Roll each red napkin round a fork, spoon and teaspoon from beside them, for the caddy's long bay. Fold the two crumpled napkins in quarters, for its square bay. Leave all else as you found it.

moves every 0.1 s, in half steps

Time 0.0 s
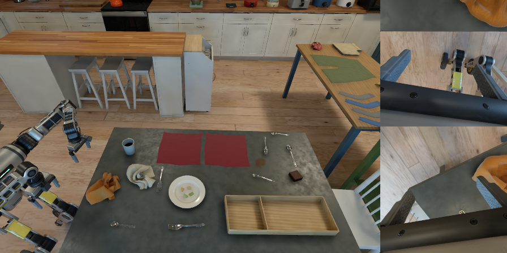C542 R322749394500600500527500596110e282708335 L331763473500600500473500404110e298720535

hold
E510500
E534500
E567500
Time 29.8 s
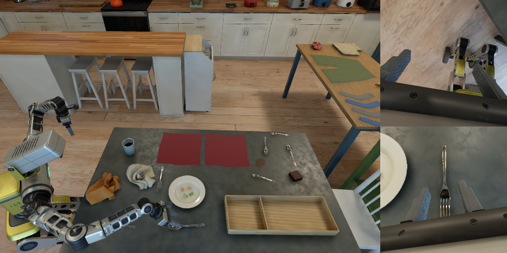C542 R480786380567574503521485403049e381741343 L299752518500600500549500413110e240731542

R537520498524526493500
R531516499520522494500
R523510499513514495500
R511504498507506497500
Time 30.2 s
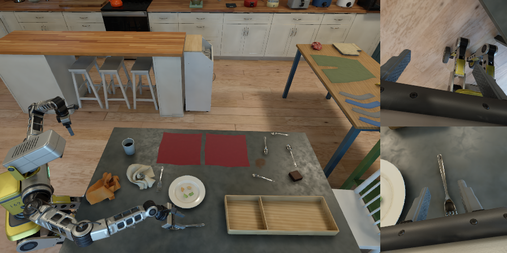C542 R487789380570571503505499400049e383743348 L299752518500600500549500413110e240731542

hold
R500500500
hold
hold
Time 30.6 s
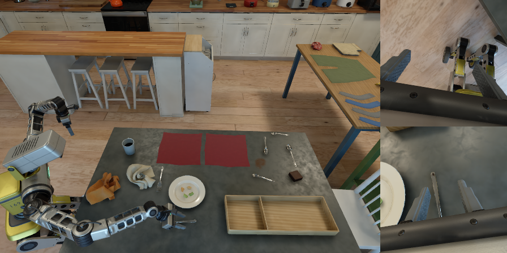C542 R488789380571571504505500400049e384744348 L299752518500600500549500413110e240731542

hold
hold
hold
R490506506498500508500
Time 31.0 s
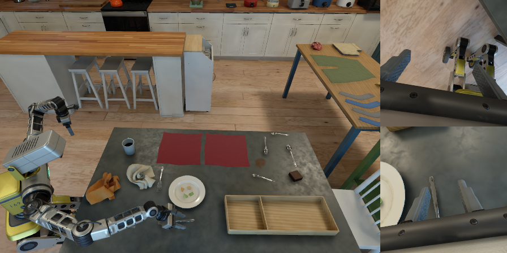C542 R488789380571571503505500400049e384744348 L299752518500600500549500413110e240731542

R483514512499498514500e504492511
R480516516498496516500
R476516513498496518500
R476518515498494518500
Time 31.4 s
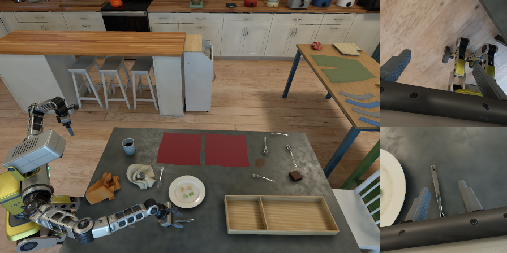C542 R483792383562579504507499400049e384743350 L299752518500600500549500413110e240731542

R478518515498494516500
R478516515498496516500
R478514514500496516500
R486508509500498510500
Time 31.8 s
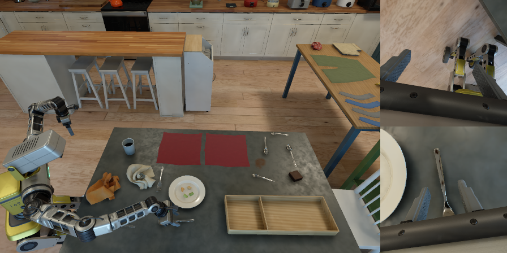C542 R478796386551586506511500401049e385743352 L299752518500600500549500413110e240731542

hold
R500500500
hold
hold
R502506500
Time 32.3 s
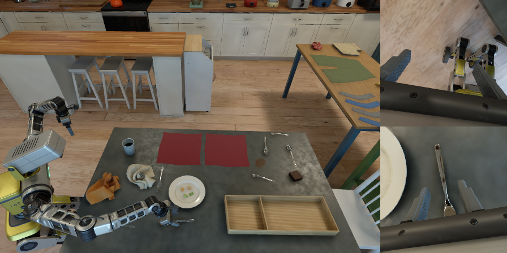C542 R478796386550586505511500401049e385743353 L299752518500600500549500413110e240731542

R502510500
R502512500
R502512500
R500512500
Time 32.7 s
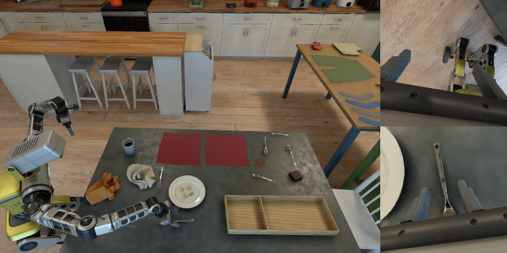C542 R478799387550586505511500401049e386744354 L299752518500600500549500413110e240731542

R500510500
R502510498
R502512500
R502512500
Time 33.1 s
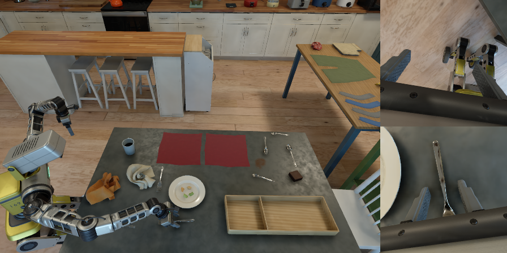C542 R479801387550586505511500401049e386745354 L299752518500600500549500413110e240731542

R502510500
R502514500
R500502500
hold
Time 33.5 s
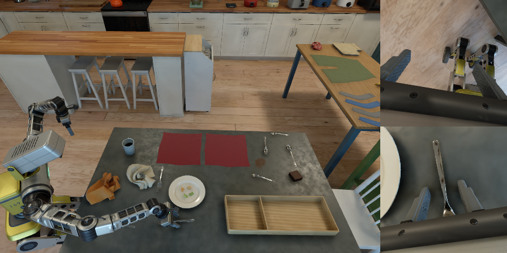C542 R479801387550586506511500401049e386745354 L299752518500600500549500413110e240731542

hold
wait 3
R500502500500500500494
R500500500
hold
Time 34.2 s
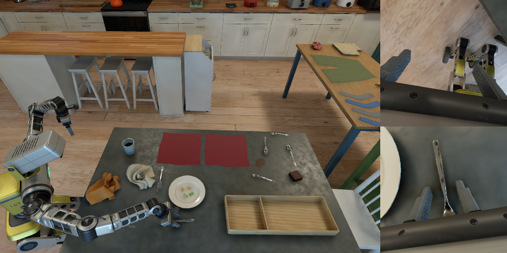C542 R479801387550586505511500401043e386745354 L299752518500600500549500413110e240731542

R500500500500500502494
hold
R502500500500500500494
hold
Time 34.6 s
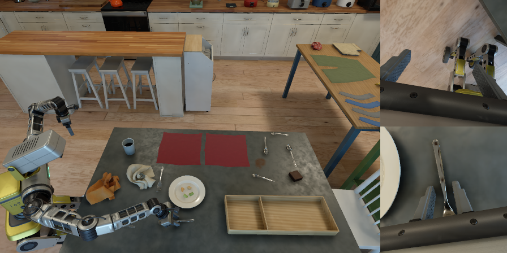C542 R479801387549587505511500401031e386745354 L299752518500600500549500413110e240731542

R500500500500500500494
hold
R500500500500500500494
hold
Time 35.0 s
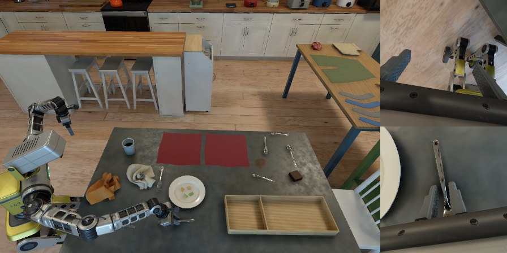C542 R479801387549587505511500401019e386745354 L299752518500600500549500413110e240731542

R500500500500500500494
hold
R500500500500500500495
hold
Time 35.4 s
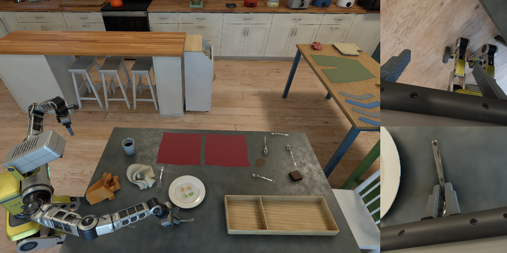C542 R479801387549587505511500401007e386745354 L299752518500600500549500413110e240731542

R500500500500500500497
hold
hold
hold
R494480501
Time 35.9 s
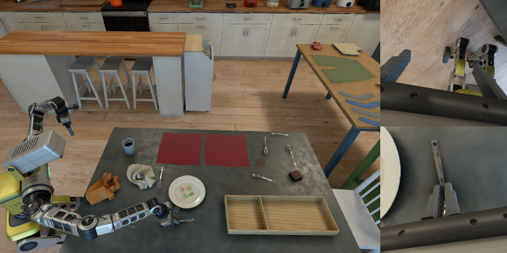C542 R479801387549587505511500401007e386745354 L299752518500600500549500413110e240731542

R487462501
R484454500
R485454501
R485454501
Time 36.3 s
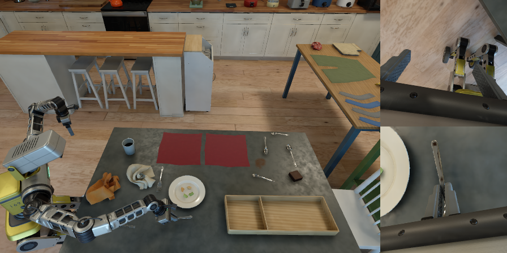C542 R476792387550587505511500401007e384741351 L299752518500600500549500413110e240731542

R485458501
R492474500
hold
R500500500
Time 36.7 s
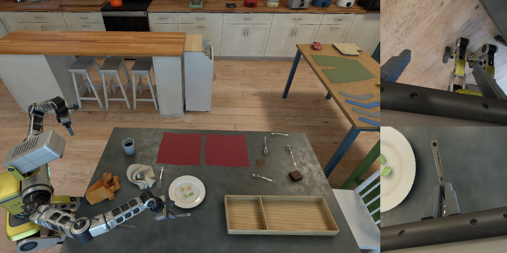C542 R474786387549587505511500401007e383739349 L299752518500600500549500413110e240731542

hold
hold
R500498500
R500494500e498492500 Le496496499
R500488500e498486500 Le496492501
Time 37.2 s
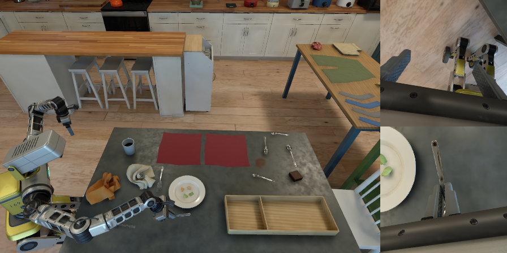C542 R474785387550587505511500401007e383738349 L299752518500600500549500413110e240731542

R500484500e500482498 L500502500e496492501
R500482500e500480498 Le494490501
R500478500e500476500 Le494488501
R500472500e498472500 Le494488501
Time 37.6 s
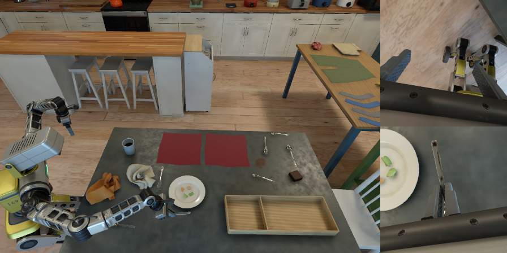C542 R474781387549587505511500401007e383734349 L299753518500600500549500413110e239728543

R500468500e498470500 Le492486500
R500466500e500468498 Le492484500
R500464500e500462498 Le491480502
R500462500e500460498 Le490478500
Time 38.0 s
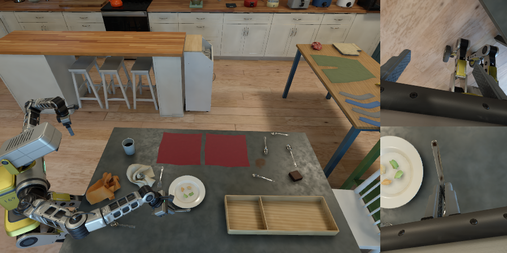C542 R474773387550587505511500401007e383726349 L299752518500600500549500413110e237724543

R500460500e498458498 L500502500e490478500
R500460500e498458500 Le490476500
R500458500e498456500 Le490476500
R500456500e498456500 Le490476498
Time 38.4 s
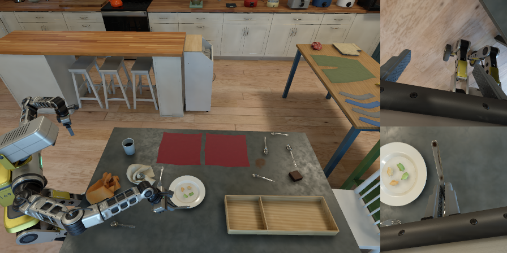C542 R474763387550587505511500401007e383717349 L299753518500600499549500413110e235719543

R500454500e498460500 Le492476498
R500456500e500462500 Le492478498
R500458500e500460500 Le492476498
R500458500e500460500 Le492474498
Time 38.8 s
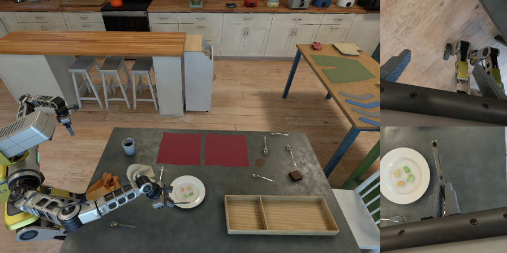C542 R474755387549587505511500401007e383708349 L299753518500600499549500413110e233714543

R500460500e500460498 Le492472498
R500462500e500460498 Le494470499
R500466500e500458498 Le494468499
R500468500e500462498 Le495472497
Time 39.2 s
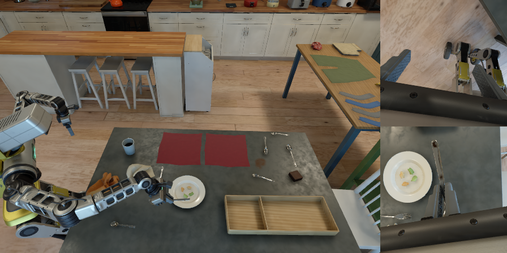C542 R474746387550587505511500401007e383699349 L299753518500600499549500413110e232707542

R500472500e500470500 L500498500e496476499
R500476500e500476500 Le498480500
R500478500e498480500
R500482500e498482500 Le498486500
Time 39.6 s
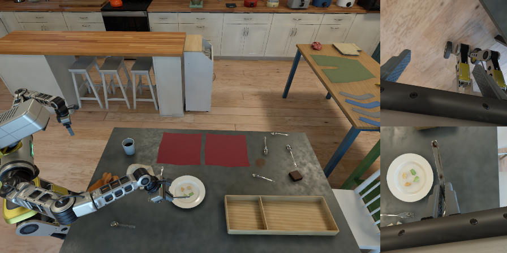C542 R474741387550587505511500401007e383693349 L299753518500600500549500413110e231703542

R500486500e498486500
R500490500
hold
hold
hold
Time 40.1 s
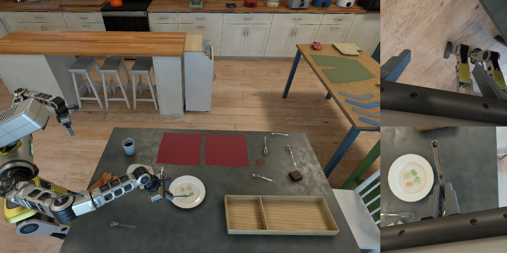C542 R474739387549587505511500401007e383691349 L299753518500600500549500413110e231701542

R488502506500492500500
R473506510500482498500
R458508513500474498500
R449510517500466500500
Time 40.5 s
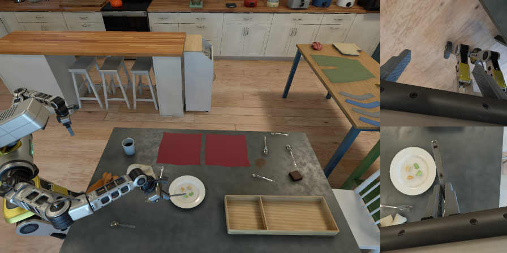C542 R468740389549586511523500403007e381692343 L299752517500600500549500413110e231701542

R444512520500464500500
R444512520500464500500
R443512518502464502500
R443514518502462502500
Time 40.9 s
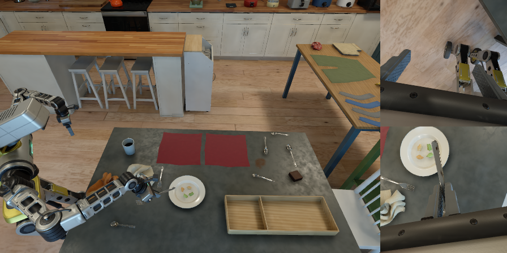C542 R456743393544586524549500413007e376695334 L299752518500600499549500413110e231701542

R442514520500462500500
R442512520500464500500
R443512518500464502500
R441514517500464502500
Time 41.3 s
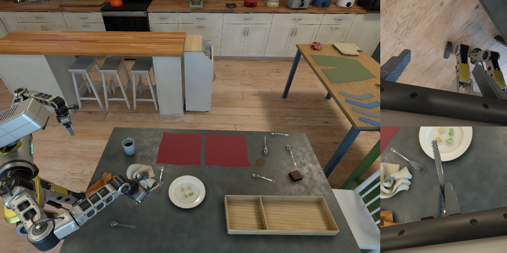C542 R443746397535586536571500430007e371698328 L299752518500600500549500413110e231701542

R441514517500464500500
R441512517500464500500
R440512519500462502500
R441514517500462502500
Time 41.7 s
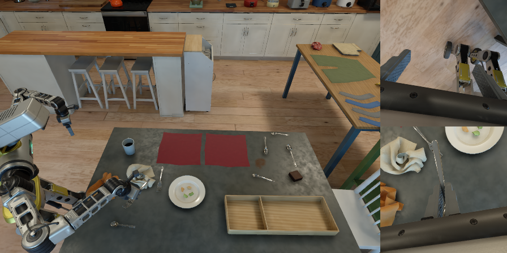C542 R430749401524587544588500453007e368700324 L299752518500600500549500413110e231701542

R441514515502464500500
R441512515502464500500
R441512517500464500500
R441512517500464500500
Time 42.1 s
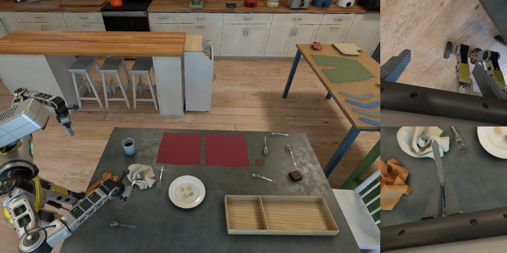C542 R417752405511586549598500479007e366701322 L299752518500600500549500413110e231701542

R441512515500464502500e496496499
R441512515500464502500
R441512515500462500500
R439514515500462500500
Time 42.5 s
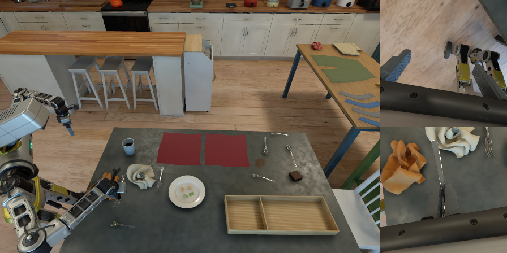C542 R404755409496586550600500507007e365701322 L299752518500600500549500413110e231701542

R440514513500464500500
R440512513500464500500
R442512513500464500500
R443512514500466502500
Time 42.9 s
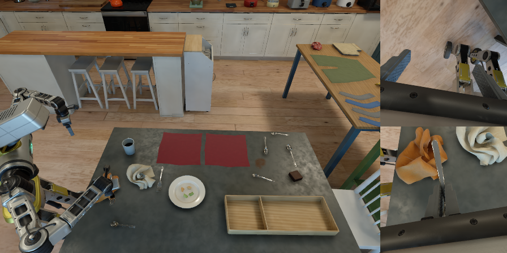C542 R390758412483586547594499535007e366702322 L299752518500600500549500413110e231701542

R453510510500472502500
R468508507500480500500
R483504504500488500500
hold
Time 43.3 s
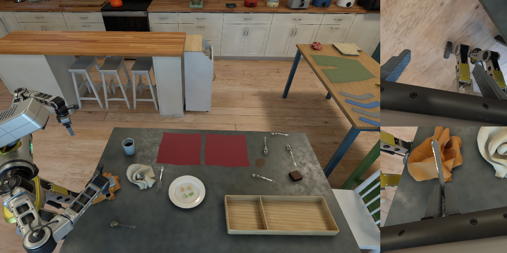C542 R383759414475586544587500549007e368702324 L299752518500600500549500413110e231701542

hold
hold
E508493
E530475
E554454
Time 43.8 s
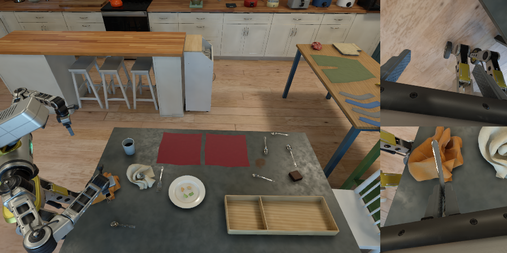C542 R383759414475586544587500550007e368702324 L299752518500600500549500413110e231701542

E567444
E557453
hold
hold
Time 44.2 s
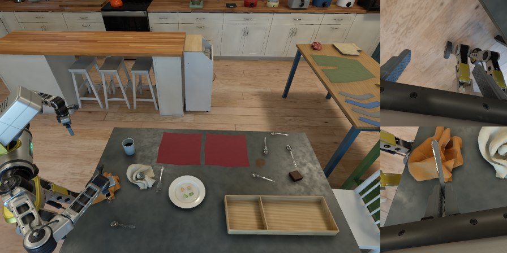C542 R383759414475586544587500549007e368702324 L299752518500600500549500413110e231701542

hold
hold
hold
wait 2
B496500500
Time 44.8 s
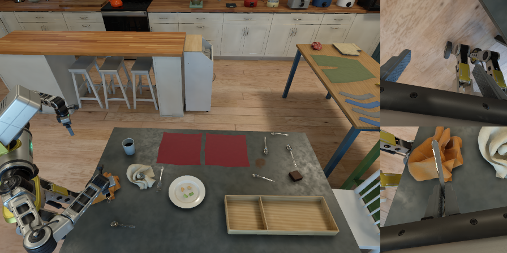C542 R383759414475586544587500549007e368702324 L299752518500600500549500413110e231701542

B484500500
B468500500
B455500500
B449500500
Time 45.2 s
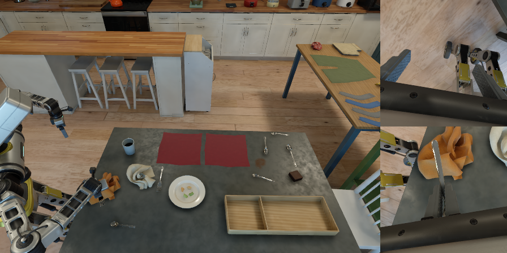C542 R372759408475586544587500550007e357702318 L288752512500600499549500413110e220701536

B451500500
B459500500
B473500500
B489500501
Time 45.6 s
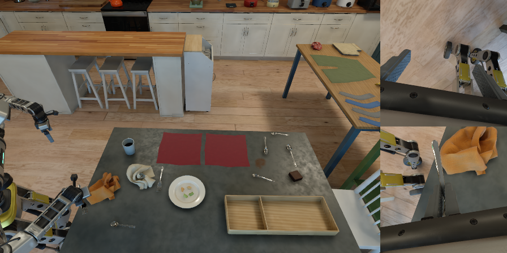C542 R356759398475586544587500549007e341702309 L272752502500600500549500413110e204701527

B499500505
B501500513
B499500523
B497500533
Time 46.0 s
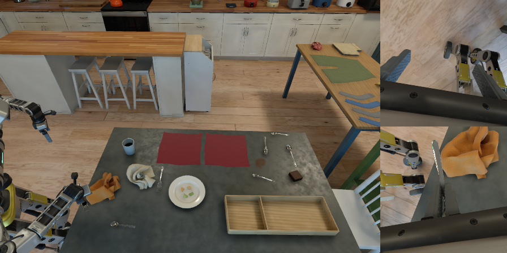C542 R356759402473586543585500553007e344702312 L268752503500600500553500415110e199701525

L497500501 B495500542
B494500550
R499500502 B493500557
B493499563
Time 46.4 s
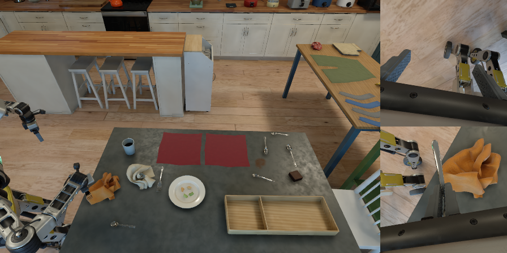C542 R353759417467586538576500565007e355702326 L251752503500600500565500424110e180701514

B492499569
B492500573
B492500576
L498500501 B492499579
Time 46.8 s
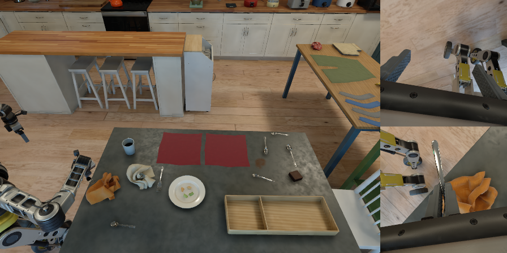C542 R345759437460586530560500580007e367702350 L226752499500600500580500440110e154701494

B491499580
R500498500 B491499579
B492500577
B492500574
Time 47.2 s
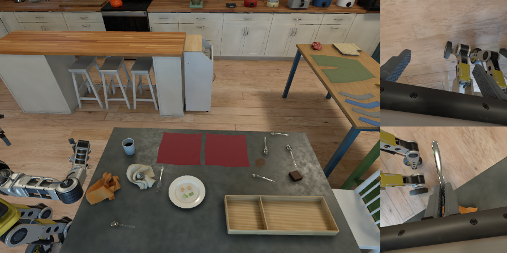C542 R331759457454586519539500592007e374702377 L200752488500600500592500461110e132701465

B493499570
B493499565
B494500559
B494500552
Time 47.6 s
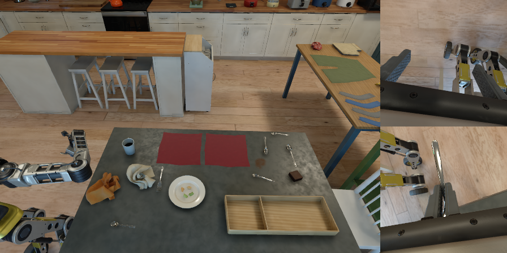C542 R316759470451586509519500598007e374702401 L182752474500600500598500481110e119701438

R500500500 B495500545
L502500500 B496500536
R502500500 B497500527
B498500517
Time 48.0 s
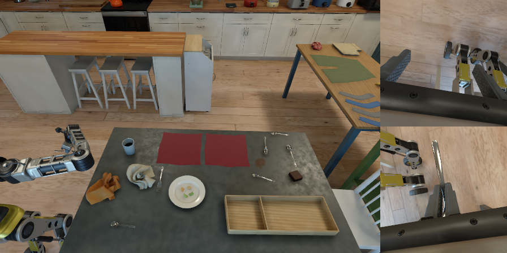C542 R306759477450586504508500600007e372702414 L173752465500600500600500492110e115701422

R502500498 L502500502 B500500508
B502500501
B507500499
B513500500
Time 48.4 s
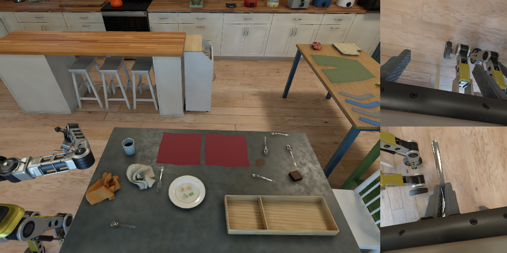C542 R305759478450586503506500600007e372702417 L172752465500600500600500494110e115701422

B519500500
B525500500
L500500500 B530500501
B535500501
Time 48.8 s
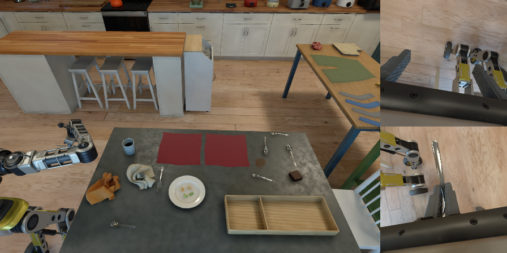C542 R306759489450586503506500600007e373702427 L173752476500600500600500494110e115701432

B540500500
B545500500
B550500500
B554500501
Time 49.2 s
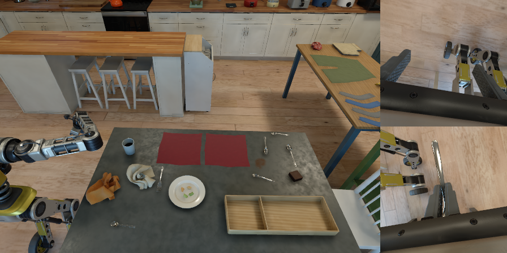C542 R307759508450586503506500600007e374702447 L174752495500600500600500494110e116701452

B558500501
B561500500
B564500500
B566500501
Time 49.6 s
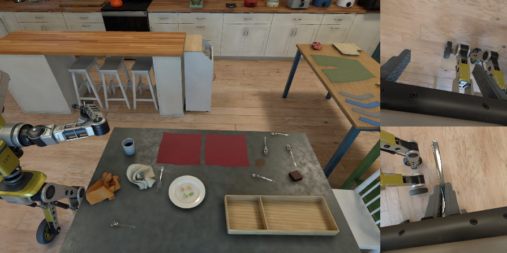C542 R309759535450586503506500600007e375702474 L176752522500600500600500494110e118701479

B568500501
B570500500
B571500500
B572500501
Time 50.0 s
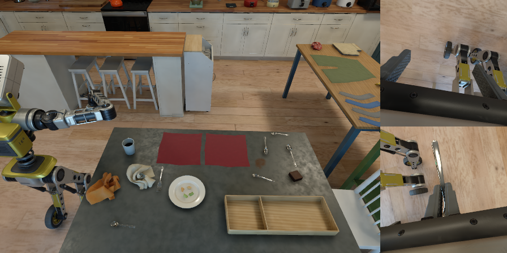C542 R310759566450586503506500600007e377702505 L177752553500600500600500494110e120701509

B572500501
B572500500
B572500500
B571500501
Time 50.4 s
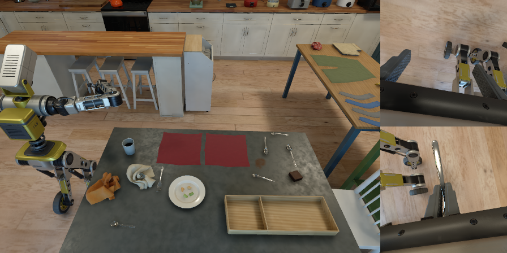C542 R312759598450586503506500600007e379702537 L179752585500600500600500494110e122701541

B568500501
B566500500
B564500500
B561500501
